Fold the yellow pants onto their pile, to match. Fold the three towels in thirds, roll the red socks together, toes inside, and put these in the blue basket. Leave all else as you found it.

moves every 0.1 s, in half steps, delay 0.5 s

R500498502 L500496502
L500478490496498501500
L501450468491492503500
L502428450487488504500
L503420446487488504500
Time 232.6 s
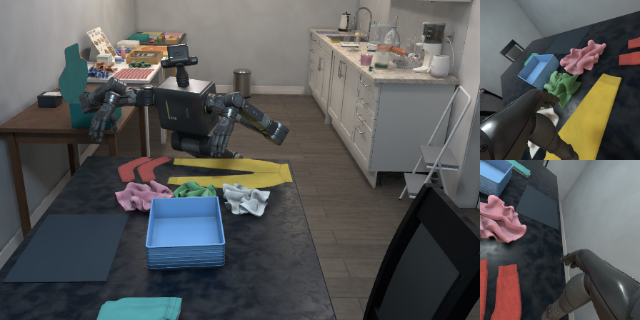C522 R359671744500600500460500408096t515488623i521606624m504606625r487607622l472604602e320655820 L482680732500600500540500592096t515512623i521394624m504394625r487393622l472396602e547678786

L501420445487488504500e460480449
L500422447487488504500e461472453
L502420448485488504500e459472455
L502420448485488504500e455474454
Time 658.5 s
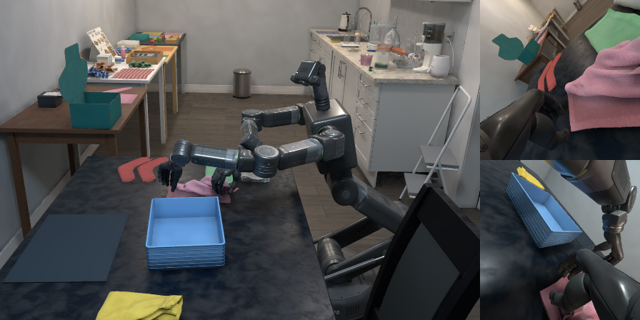C522 R490704677485598490424482438036t515521624i521572625m504572625r487573622l472576609e518661777 L437700678482598503535509407029t515475624i521431626m504431625r488430622l472429609e527660651

R494496564500510500500e483496552 L497496583500510500500 B507512522
R495498566500510500500e485500552 L494498584500508500500e478496537 B508512523
R493498568500510500500e487500555 L496498586500510500500e477494539 B508512524
R495496566500508500500e489498553 L496494585500510502500 B508511523
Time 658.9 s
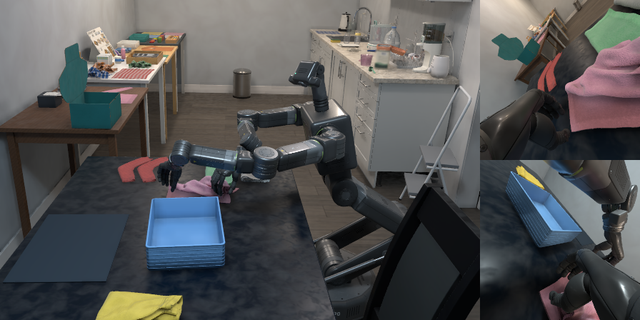C522 R490704677486598490423482438036t515521624i521573625m504572625r487573622l472576609e513661777 L436700679483598503535509407029t515475624i521431626m504431625r488430622l472429609e527661649

R494500564500508500500e490500549 L497498579500508500500 B507511521
R496498560500508500500 L498496577500508500500 B507511520
R496500552502508498500 L497498566500508500500 B506510518
R497496546500508498500 L497498558500506500500 B505508517
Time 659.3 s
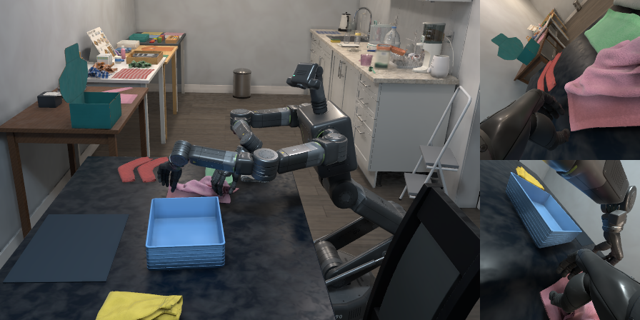C522 R490704676486598489423482438036t515521624i521573625m504572625r487573622l472576609e505660776 L436700678483599503535509407029t515475624i521431626m504431625r488430622l472429609e526661645

R496498540500506500500 L498498548500506500500 B504506514
R499496530500504500500 L500496536 B503505510
R501498518 L502496525 B502503506
R501498508 L502498511
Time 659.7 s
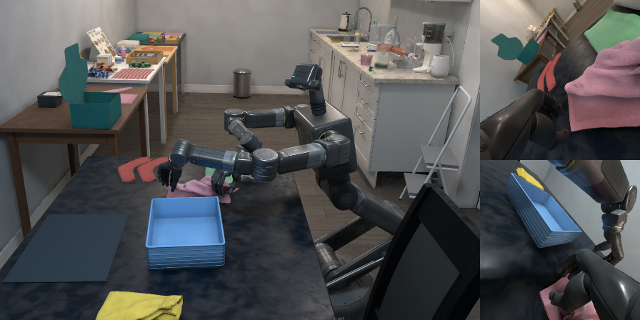C522 R490704676486598489423482438036t515521624i521573625m504572625r487573622l472576609e498660775 L437700678483599503535509407029t515475624i521431626m504431625r488430622l472429609e526660641

hold
hold
hold
hold
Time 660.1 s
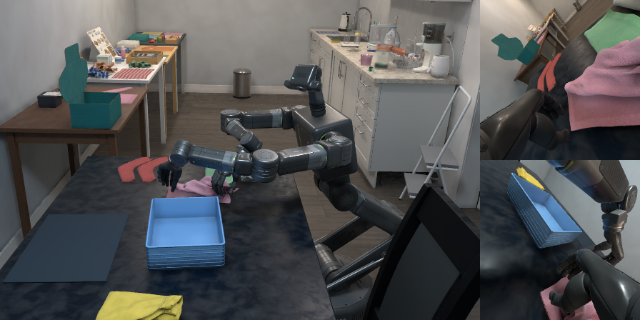C522 R490704676486598489423482438036t515521624i521573625m504572625r487573622l472576609e494660773 L437700678483599503535509407029t515475624i521431626m504431625r488430622l472429609e526660640

R504500503506514501500r500499500l500499500 L502504502
R506502503510526500500t500505500i500498500m500499500r500498500l500498500 L501510504
R508502503514534498500t500502500m500498500 L501514506
R504502503514536498500t500504500r500498500l500497500 L501512504
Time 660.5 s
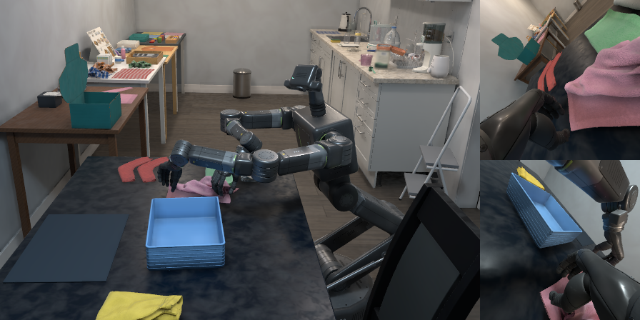C522 R490704676486598490423483438036t515521624i521573625m504572625r487573622l472576609e494660773 L437700678483599503535509407029t515475624i521431626m504431625r488430622l472429609e526660640

R504502503516536501500t501509498i500495499m500497499 L503512507
R504504503516534501500t500499500i500500501m500499500r500498500 L503514505
R506504503516534501500t500503500i500498500m500498500e521492445 L501514504
R505504505514534500500t499497501r500498500l501498500 L501514504
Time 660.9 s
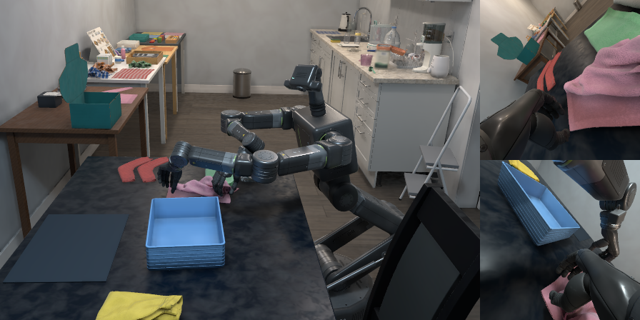C522 R491705677486599496417486447034t515523624i521572625m504572625r487572622l472574609e494660769 L437702678483599503535509407029t515475624i521431626m504431625r488430622l472429609e526661640

R505502505514534500500t500501500i500498499m500499500 L501512506
R503504505512532498500t500507498i500495499m500498499 L501514506
R503512505508520499500t500501500i500500501m500499500 L501516504
R503520505504508501500t500504499i500499500m500499500 L502518502
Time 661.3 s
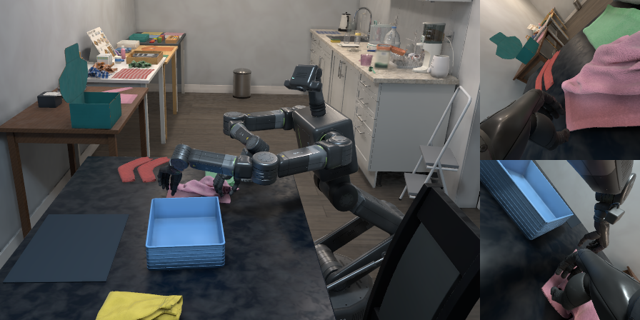C522 R491706677487599510406491467027t515527623i521569625m504570625r487570622l472572609e497659758 L437705679483599503535509407029t515475624i521431626m504431625r488430622l472429609e526662640

R501524506t500495502i500502501 L502520502
R501522506t500496501 L502516502
R501514504i500501500 L504510503
hold
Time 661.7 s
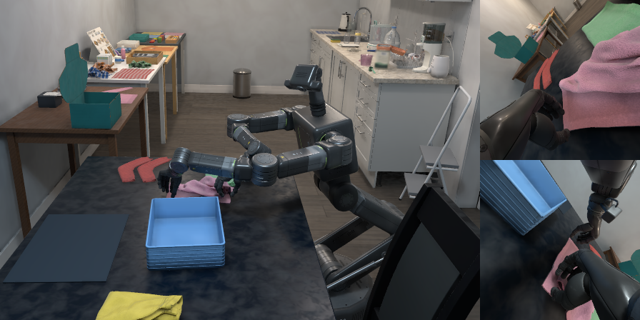C522 R492707678491597521401494489022t515530623i521566625m504568625r487568621l473570610e502658749 L436708680483599503535509407029t515475624i521431626m504431625r488430622l472429609e526664641

hold
R502498502
hold
L502498500
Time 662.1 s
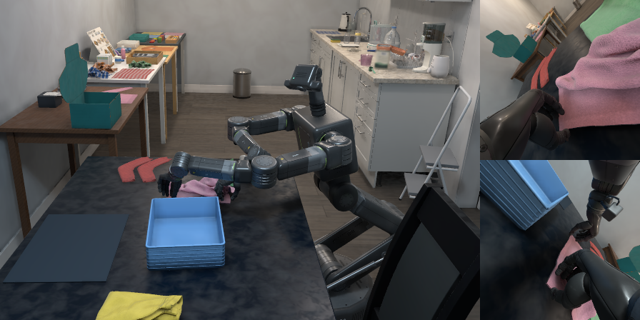C522 R492712679491597523401493490026t515527624i521568626m504567625r487568621l473570610e502661748 L436712680483599503535509407029t515475624i521431626m504431625r488430622l472429609e526666641

R502500502 L502500502
R501502504 L502502502
R499504504 L502504502
R499504504t500502500r500496500l500496500 L500504502t500497500i500502500m500501500r500506500l500505500
R499504504t501507499i500497500m500499500r500495500l500495500 L502504502t501493499i500504499m500502499r500507500l500507500
R497506504t500504500i500497500m500497500r500497500l500497500 L502504502t501487497i500507498m500504499
R495504503t501508498m500498500r500497500l500497500 Lt502481494i500510497m501506498r500503500
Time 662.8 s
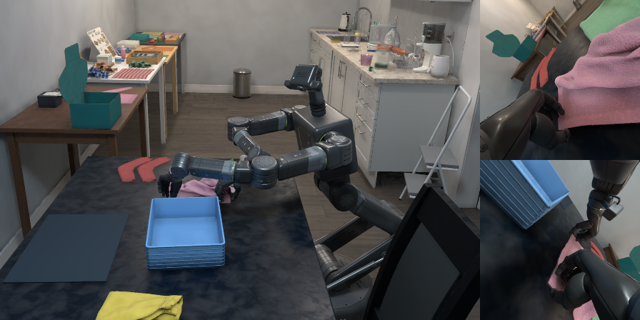C522 R492713679491597523401493490027t515526624i521567625m504567625r487568621l473570610e502662748 L436713679483599503535509407029t515475624i521431626m504431625r488430622l472429609e526667641

R495504503t501514496i500493498m500496499r500497500l500497500 Lt502482494i500510497l500502500
Rt502520493i500490497m500495498 L502502502m500504499r500502500
R497502504r500498500 Lt500494498i500505499l500502500
R500502502t501509497i500493498m500497499l500498500 L502502500t500494498i499506499m500503500r500502500l500502500
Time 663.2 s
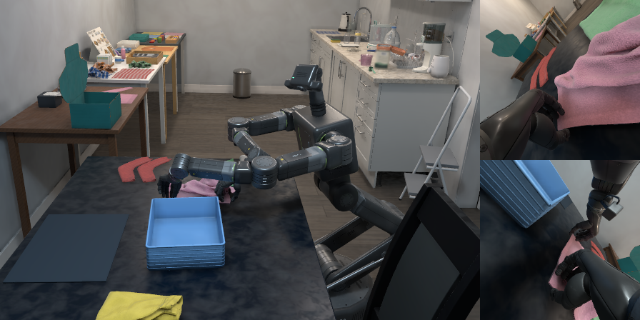C522 R492713679491597523401493490025t515527624i521567625m504567625r487565622l473567610e502662748 L436713680483598503535509407026t515473624i521433625m504432625r487435622l472432609e526667642

R498502502r500499500 Lr500502500l500502500
R498504502m500498500r500498500 Lt501493498i500507499m500503500r500502500l500502500
Rt501508497i499493498m500498500l500499500 Lt501492497i500507498m500503499r500502500l500502500
R497504504m500498500l500499500 Lt501491497i500508498m500503499r500502500l500502500
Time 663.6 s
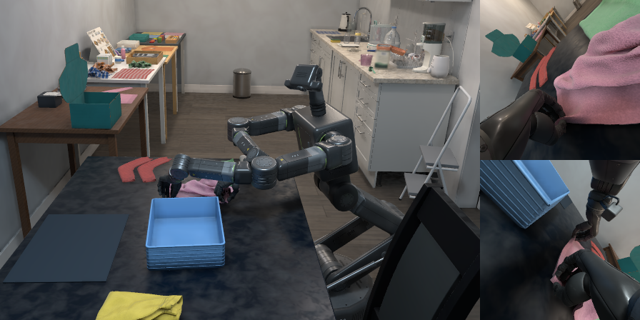C522 R491714680491597522401493490006t516541621i521561624m504563624r487561621l473563610e502662748 L436714680483599503535509407004t516457620i521440623m504437623r488438622l472436609e526668642

R495504503t501509497i499492498m500498500r500499500l500498500 Lt501490497m500504499r500502500l500502500
R495502503r500499500
Rm500498500r500499500 Li500509497r500502500l500502500
R497504504t501510496i500491497r500499500l500499500 Lt501490496m500504499
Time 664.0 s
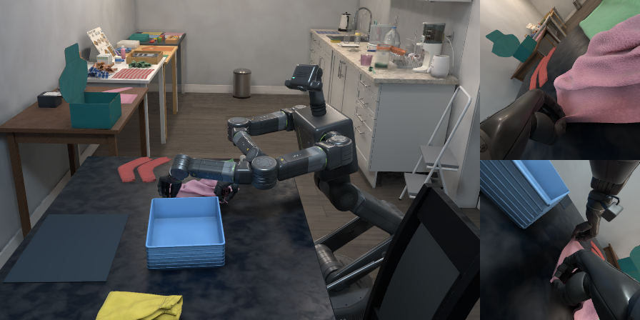C522 R491714679491597523401493490002t516543620i521560624m504560623r487560621l473562610e502663748 L436714680483598503535509407003t516458620i520441624m504439624r488440622l472438609e525668642

Rm500498499r500499500
Ri500491498 Li499510497r500501500
Lt500489496
Rt501511496m500498500r500499500l500499500 Lm501504498l500501500
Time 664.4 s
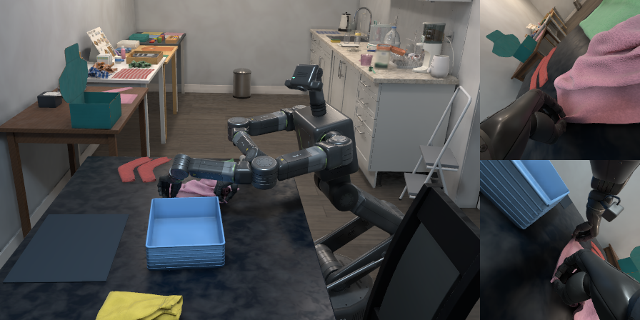C522 R490714679491597522401493490001t516543621i520560624m504559624r487558621l473560610e502663748 L436714680483598503535509407002t516457621i521441624m504440624r488443622l472441609e525668642

Ri500491497 Lr500501500
Rm500497500r500499500 Lt501488495i500511497m500505498
Rt501513495i500490497r500499500l500499500
R501500504 L502500502
R501476508498496500500m501497499r500499500l500499500 L502478500498500502500r500501500l500501500
R500450512496492499500i499489497r500498500l500499500 L504450499t501487495i499511496m501505498
R500428514494490501500t501510496i499490497l500499500e488454526 L506426499499500504500t500490497i499510497m501504499
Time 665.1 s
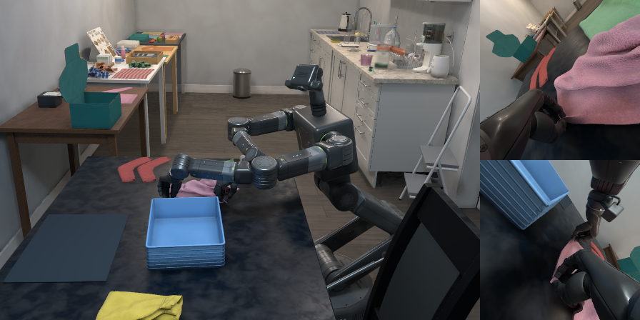C522 R490714679491597522401493490001t516543622i521559625m504557624r487556621l472558609e502662749 L436714680483598503535509407002t516457621i521441625m504441625r488445622l472443609e525668642

R504424515493490503500t500505499i499494498m500499500l500499500e490436527 L508420499499500504500t499496499i499507498m500502500r500501500l500501500
R504422515495490503500t500503499l500499500e494428527 L508422499499500504500t499498499i500506498
R501426516496490501500r500499500e497424528 L506426499499500504500t499497499m500503499r500501500l500501500
R495424521495488503500t500504499l500499500e496434538 L505426495501496506500
R491424529495488505500e493452545 L504424490505492509500i499506498
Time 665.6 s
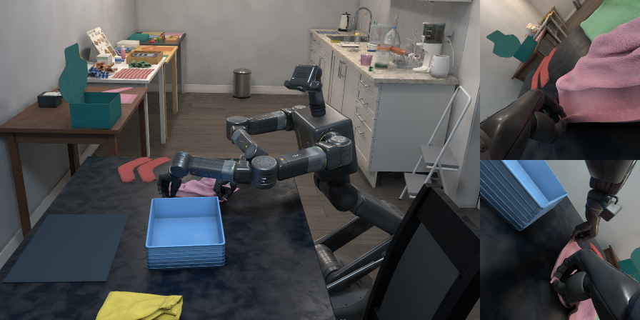C522 R489710680490597521401493488000t516543622i521559625m504556624r487555621l472557609e501660751 L436710679482598503535509407001t517458622i521441625m504442624r488446622l472444609e526666641

R491424531497486508500e492464549 L502422486505490509500
R491426531497486508500e497462544 L504424487505490509500
R489424531497486508500 L504424487505492509500
R489424531495488507500 L504424487505492509500
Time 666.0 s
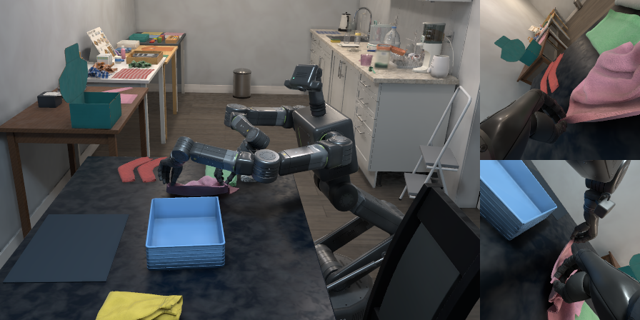C522 R489695683487598517402491481001t516542622i521559625m504557625r487554621l472556609e499647756 L437695679480598502535510407002t516459622i521442625m504442625r488447622l472445609e527659638

R489424531494488509500 L504426487505490509500
R487424532496488510500 L504424487504490511500e512468488
R481424531498486512500 L507426483504488511500e517468484
R473426532497486516500 L509422483506486513500e519472481
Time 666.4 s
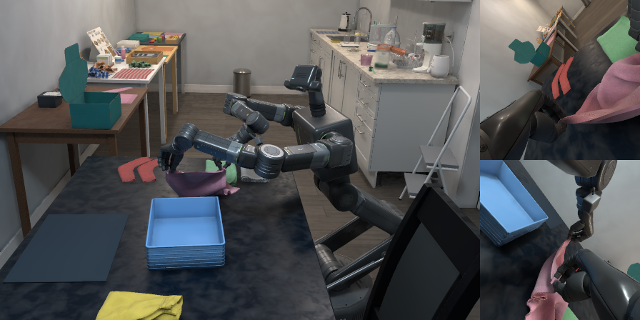C522 R487680688481597513405485472001t516542623i520559625m504557625r487553621l472555609e498637766 L437680676474596504540514409002t516459622i521442625m504442625r488447622l472445609e530653634

R468426533497486518500 L509424479508484513500e524478478
R466426533497488518500 L509426481508484515500
R466424533497488518500 L511424482508484515500
R466426533499488518500 L511426482508484515500
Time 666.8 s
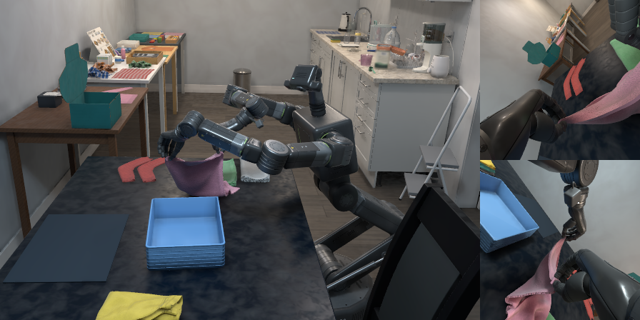C522 R484665694475596508409479465001t516542623i520559625m504556625r487553621l472555609e498631775 L437665673467594505545520413002t516459622i521442625m504442625r488447622l472445609e532647631

R466426533499488518500 L511424480508484513500
R465426531497486518500 L509426479508484513500
R461432526495486517500 L513430484510484516500
R456440519495488517500 L516440488510484516500e523482481
